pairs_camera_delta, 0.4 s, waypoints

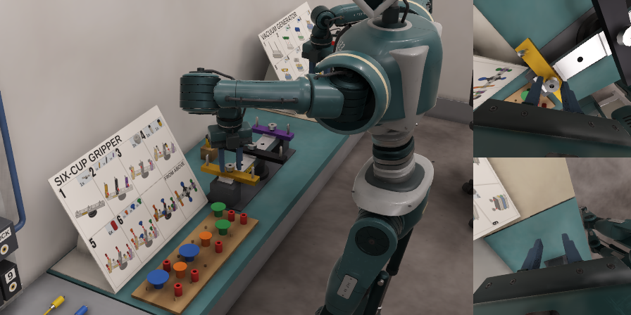R 263 -245 2112, 1 86 51, 79 30 -53, 39. L -17 23 1793, 1 87 50, 97 -12 19, 35. Base. Camera 1027, 0 -86 -50

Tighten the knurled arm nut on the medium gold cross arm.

R: position x=+0 y=+0 z=+0 rotation rx=+0.1 ry=+0.2 rz=-0.3 | L: position x=+0 y=+0 z=+1 rotation rx=+0.0 ry=-10.0 rz=-5.8 | base forward=-1 left=+0 turn_left=+0.0
